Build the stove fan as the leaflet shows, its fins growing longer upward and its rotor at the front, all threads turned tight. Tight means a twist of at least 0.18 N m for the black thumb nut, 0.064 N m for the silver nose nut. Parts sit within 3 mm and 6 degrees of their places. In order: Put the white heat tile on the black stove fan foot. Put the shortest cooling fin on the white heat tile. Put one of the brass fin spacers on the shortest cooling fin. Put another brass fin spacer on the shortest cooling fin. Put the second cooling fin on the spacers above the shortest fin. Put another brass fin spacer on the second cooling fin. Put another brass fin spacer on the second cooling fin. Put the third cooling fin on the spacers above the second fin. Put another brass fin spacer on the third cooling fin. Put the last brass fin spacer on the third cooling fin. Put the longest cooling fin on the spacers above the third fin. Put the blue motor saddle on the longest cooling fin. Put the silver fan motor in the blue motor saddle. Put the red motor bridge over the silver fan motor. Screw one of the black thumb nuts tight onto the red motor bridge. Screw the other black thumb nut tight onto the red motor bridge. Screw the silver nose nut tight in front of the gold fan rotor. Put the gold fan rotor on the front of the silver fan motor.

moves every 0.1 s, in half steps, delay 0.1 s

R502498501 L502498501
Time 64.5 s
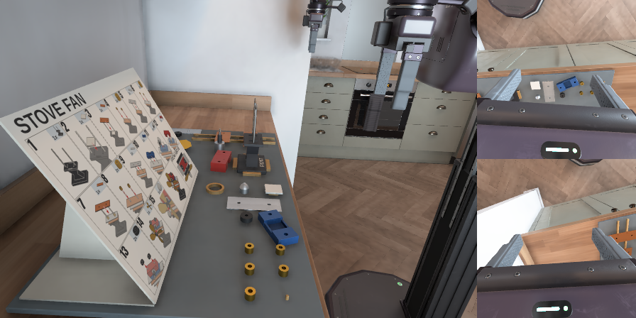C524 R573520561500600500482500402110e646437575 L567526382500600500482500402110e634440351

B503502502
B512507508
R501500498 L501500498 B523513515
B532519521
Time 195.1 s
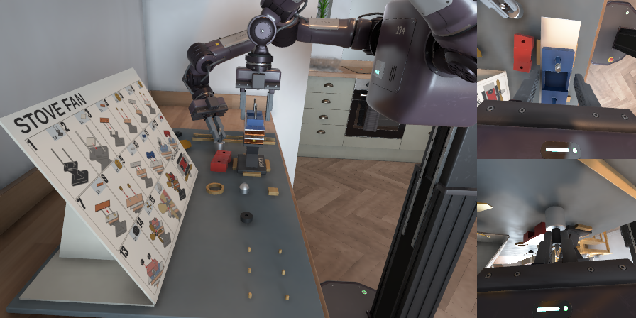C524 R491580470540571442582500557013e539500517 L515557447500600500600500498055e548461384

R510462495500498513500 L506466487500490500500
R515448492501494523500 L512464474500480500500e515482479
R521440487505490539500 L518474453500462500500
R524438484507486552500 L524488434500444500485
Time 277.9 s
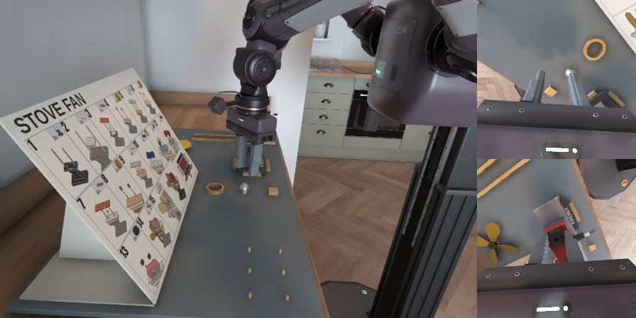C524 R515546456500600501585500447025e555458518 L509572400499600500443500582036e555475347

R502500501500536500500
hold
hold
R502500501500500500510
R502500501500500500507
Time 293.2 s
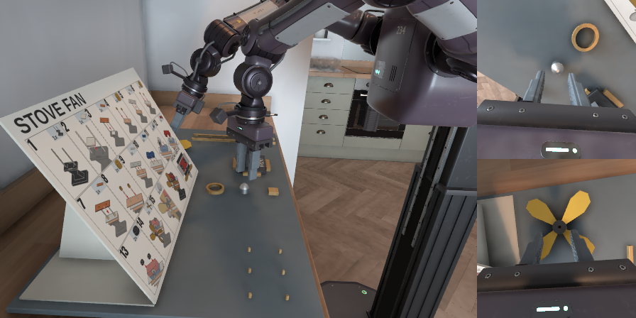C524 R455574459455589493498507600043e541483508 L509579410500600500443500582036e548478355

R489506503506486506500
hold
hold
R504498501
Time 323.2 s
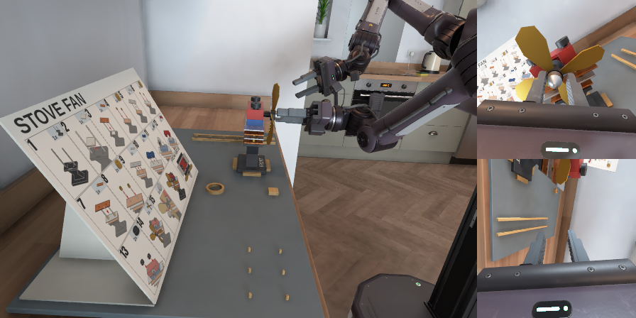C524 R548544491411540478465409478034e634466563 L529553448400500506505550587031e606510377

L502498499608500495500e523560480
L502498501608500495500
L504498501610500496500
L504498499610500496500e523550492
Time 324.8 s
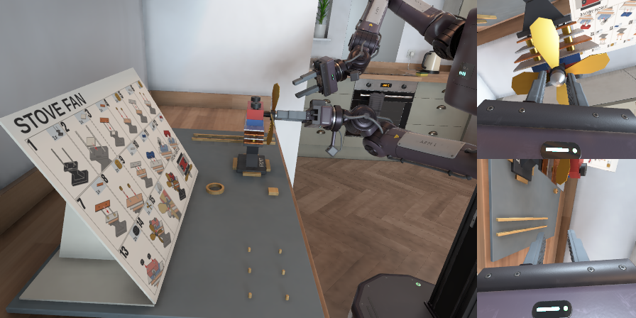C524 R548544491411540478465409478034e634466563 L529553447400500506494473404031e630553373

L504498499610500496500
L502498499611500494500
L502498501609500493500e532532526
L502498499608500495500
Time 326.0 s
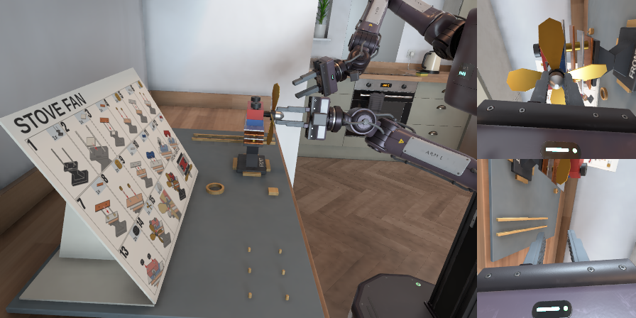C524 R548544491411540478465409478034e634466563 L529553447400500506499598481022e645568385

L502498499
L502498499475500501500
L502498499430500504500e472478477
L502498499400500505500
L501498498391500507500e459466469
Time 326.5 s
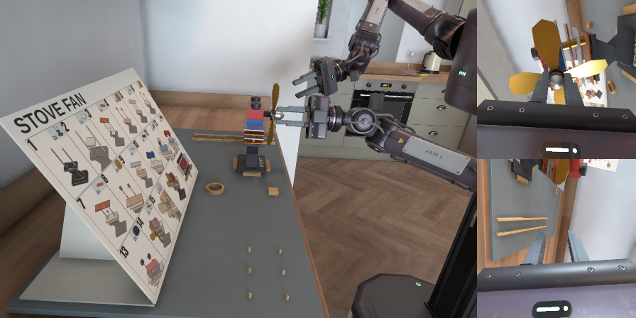C524 R548544491411540478465409478034e634466563 L529553447400500506497590457022e642566382

L500498500391502507500
L502496501391502507500
L502496501391500507500e464460481
L502496501389500506500
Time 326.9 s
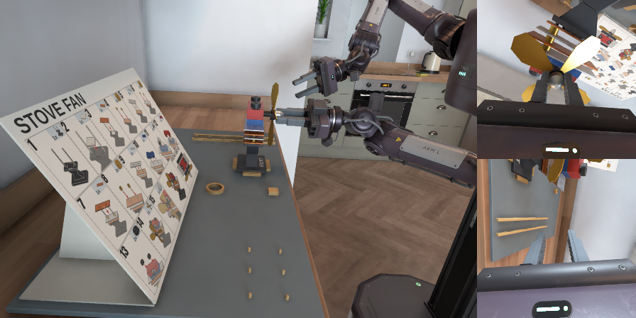C524 R548544491411540478465409478034e634466563 L529553447400500507494529404022e635559376

L501496502391502507500
L503498503392502505500e467462486
L503498503390502504500
L503498503390502504500e467458490
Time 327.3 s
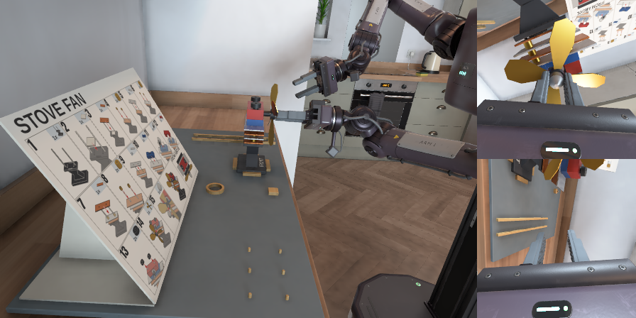C524 R548544490411540478465409478034e634466563 L529553447400500506495448415022e627551372

L503498505391502507500
L503500505391502507500
L503500505392500505500e471456498
L501500502390500504500
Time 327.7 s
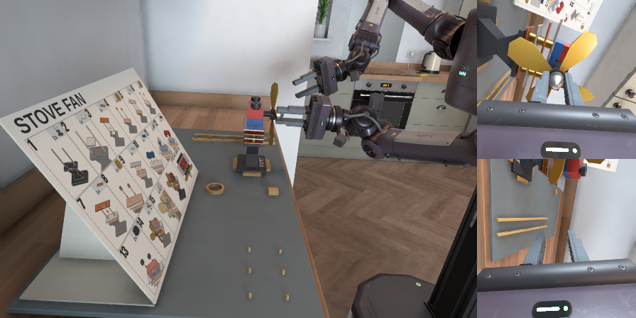C524 R548544490411540478465409478034e634466563 L529553447400499506500402482022e621542371

L501500502390500504500
L501502502390500504500e474454503
L501502502390500504500
L501502502392500505500
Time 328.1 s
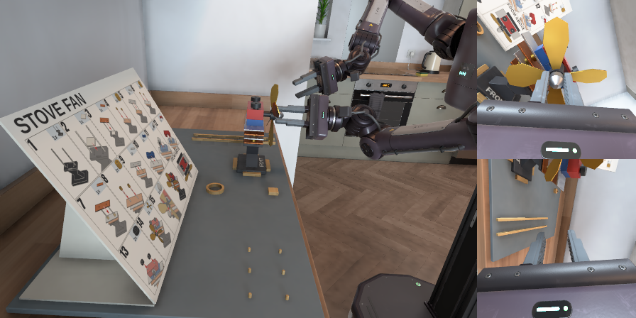C524 R548544491411540478465409478034e634466563 L529552447400499506504421562022e615532371

L501502502392502505500e476446510
L501502502390502504500
L501502502390500504500
L501502502390500504500
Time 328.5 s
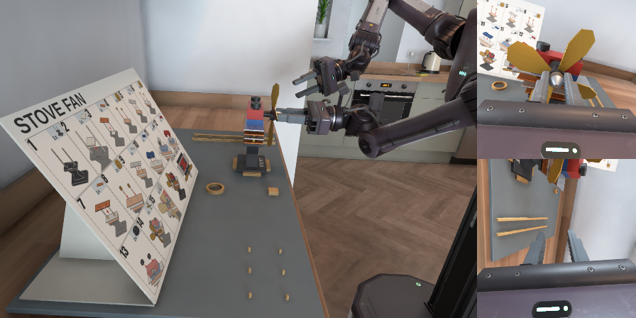C524 R548544491411540478465409478034e634466563 L529552447400500506506493600022e609520373

L501502502392502505500e478436523
L501502502390502504500
L502502501415502504500
L502502501460502502500
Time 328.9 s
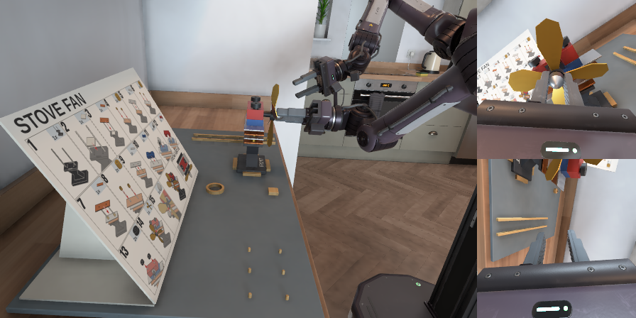C524 R548544491411540478465409478034e634466563 L529552447400500506504562578022e605505379

hold
hold
L501500502502500499500
hold
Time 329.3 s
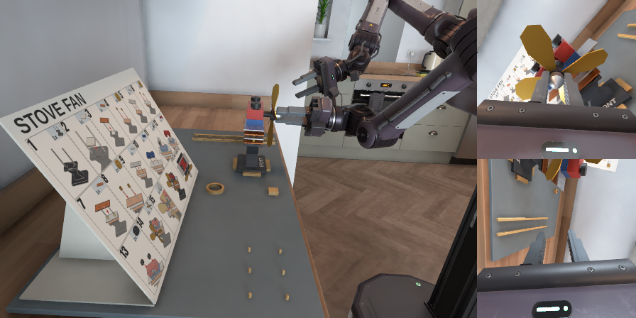C524 R548544491411540478465409478034e634466563 L529552447400499507503582557022e604501381

L501502502502500499510
L502502501502500499509
hold
hold
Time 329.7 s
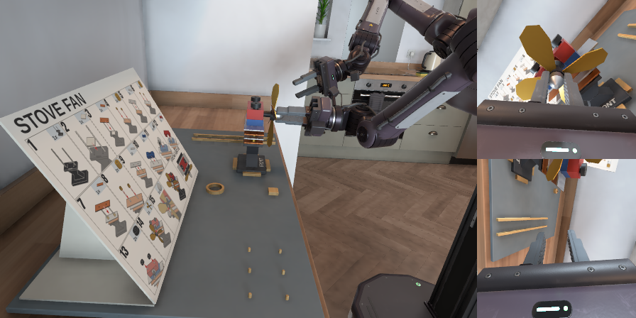C524 R548544491411540478465409478034e634466563 L529552447400500506503582558022e605502380

hold
hold
L506498502519502499500
L506498502563500498500
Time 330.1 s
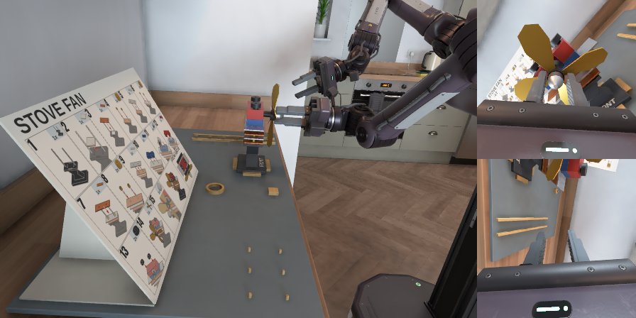C524 R548544491411540478465409478034e634466563 L528553447400500506504581558031e605502380

L504498501600500495500
L502500499612500494500
L503500497614500495500
L502500499612500494500
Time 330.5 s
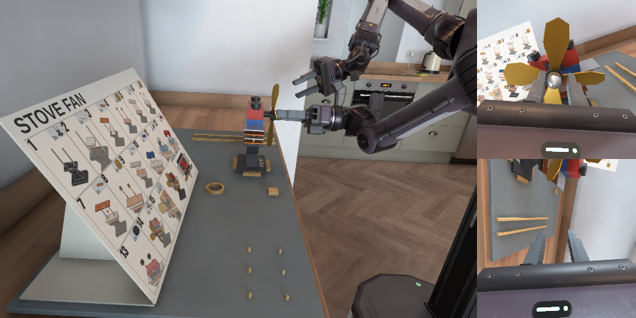C524 R548544491411540478465409478034e634466563 L528553448400500506506529595031e607514375

L502498499612500494500
L504498499614498495500e524556490
L504498501612500496500
L502498501612500496500
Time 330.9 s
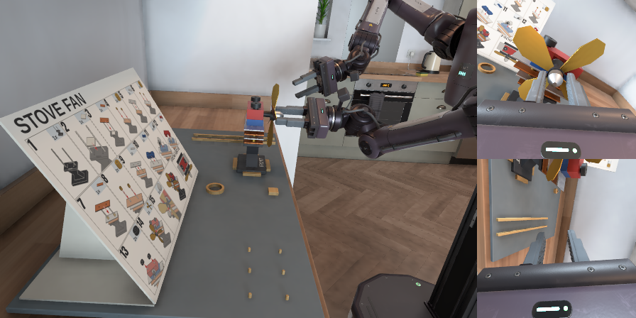C524 R548544491411540478465409478034e634466563 L528553447400501506504445584031e613528371

L502500499612500494500e528548498
L504500499612500494500
L504498499614500495500e526544504
L504498501614500495500
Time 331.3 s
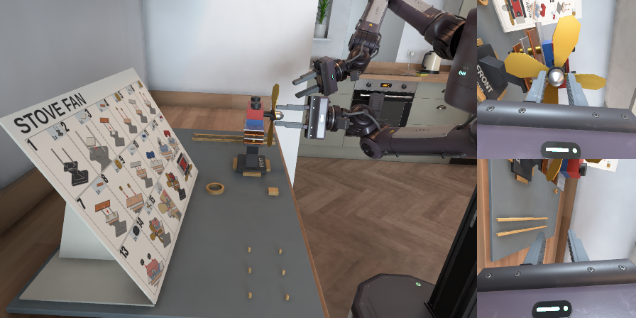C524 R548544491411540478465409478034e634465563 L528553447400501506500401512031e619539371

L502498501612500494500
L502500499612500494500e529540509
L504498499612500494500
L504498501614500495500e529538515
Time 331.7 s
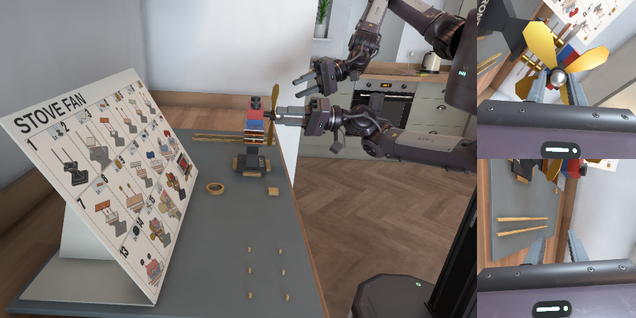C524 R548544491411540478465409478034e634466563 L528553447400501506495427432031e626549372

L504498501614500495500
L502498499612500494500e530536519
L502498501612500494500
L502498499614500495500e532536526
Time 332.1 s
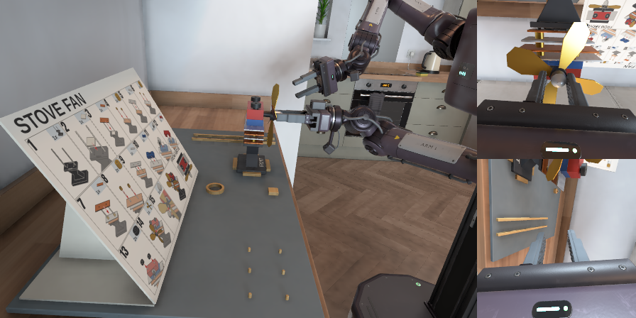C524 R548544491411540478465409478034e634466563 L529553447400501506494495400031e633557375

L504500499614500495500
L502498499612500494500e534532531
L502498499595500495485
L502498499551500499500
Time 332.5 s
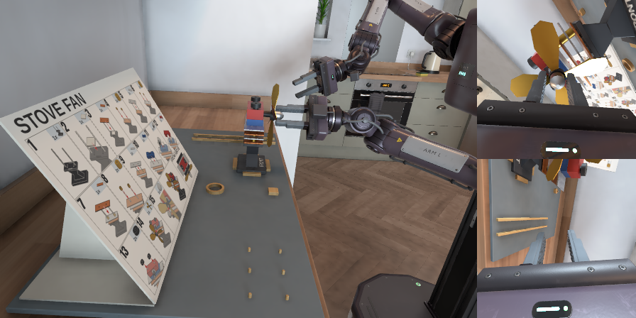C524 R548544491411540478465409478034e634466563 L528553447400500506497580441031e641565381

L502500499515500500500
hold
hold
hold
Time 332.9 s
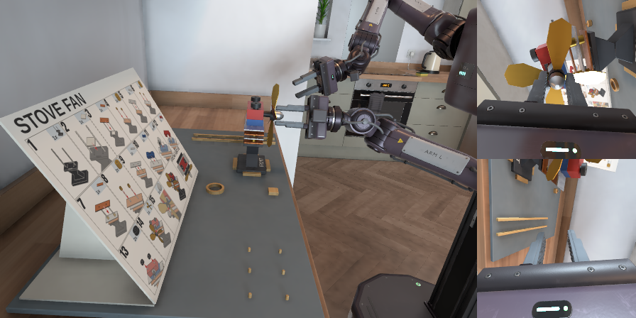C524 R548544491411540478465409478034e634466563 L528553447400500506497592461024e643567383

L502498499483500501500
L502498499443500502500e474480482
L502498499409500504504
L502498499398500505500
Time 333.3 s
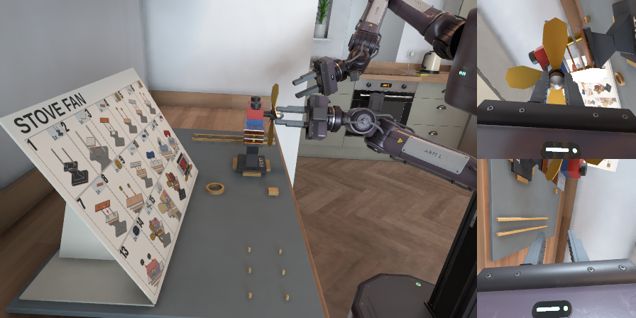C524 R548544491411540478465409478034e634466563 L529553447400500506497587450023e641565381

L502498501398500507500e463466476
L502498501396502506500
L502500501396502504500
L504502501398502505500e467464484
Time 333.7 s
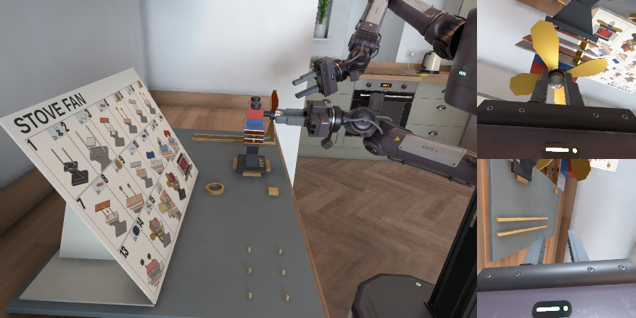C524 R548544491411540478465409478034e634466563 L528553447400500506494517402023e634558376

L503502503398502505500
L501502502396502504500
L503502505396502504500e470464489
L503504505396502504500
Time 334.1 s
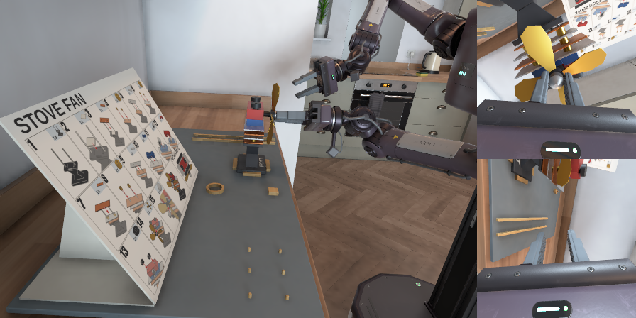C524 R548544490411540478465409478034e634465563 L528553447400500505496442419023e627551373

L503504505396502504500
L502504507395502502500e473458494
L502506507395502502500
L502506507395502502500
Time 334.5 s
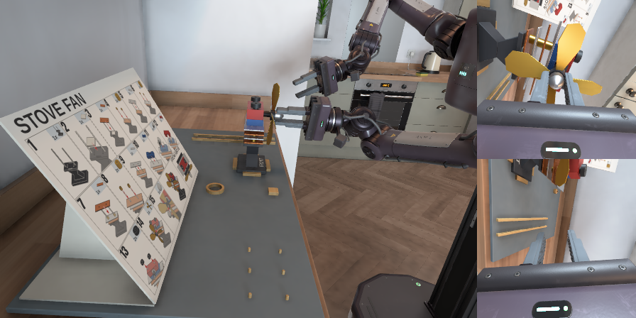C524 R548544490411540478465409478034e634466563 L529553446400499505500403474023e621542371

L503508505395502502500e475458499
L503508505395502502500e473454500
L503510505412500501500e478462504
L503510505452500498500e491482503
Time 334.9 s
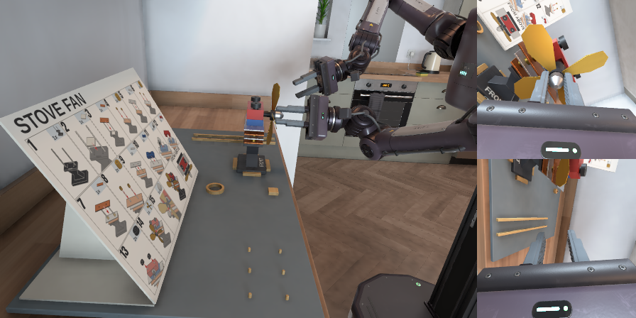C524 R548544491411540478465409478034e634466563 L529552447400499506504420559023e615533371

hold
hold
hold
L501508502
L500504500
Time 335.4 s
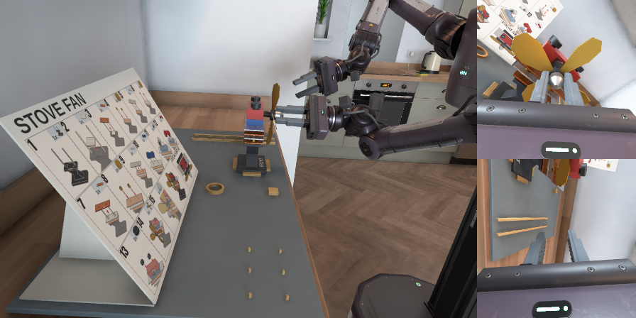C524 R548544491411540478465409478034e634466563 L528552447400499505505434575023e614530372

L500502500
hold
hold
L501502498
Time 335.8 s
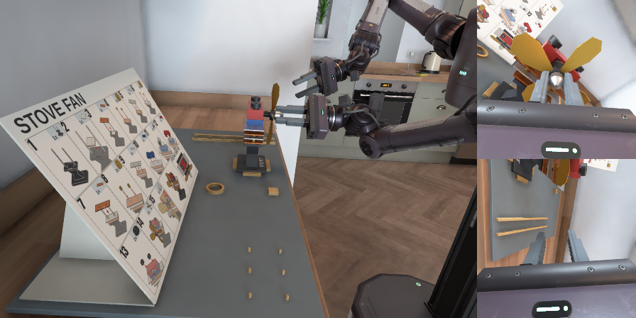C524 R548544491411540478465409478034e634466563 L528552447400500506504434575023e614530371

hold
hold
L501504498
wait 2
L501502498501500498513
hold
